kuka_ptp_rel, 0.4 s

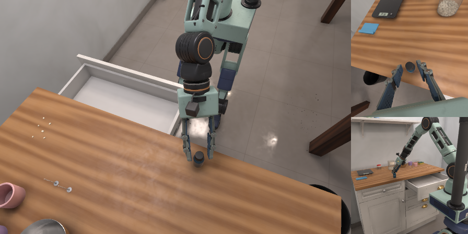R joints -14 33 -7 97 43 22 125, 679 149 977, 51 27 -82, 46 -89 0, 48. Torso joints 345. Camera 876 181 1514, -45 -22 -87, -38 92 -4

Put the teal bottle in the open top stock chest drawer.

PTP_REL {A1 -0.01, A2 -0.03, A3 0.00, A4 0.03, A5 0.05, A6 -0.08, A7 0.01}
GRIP(0.0)
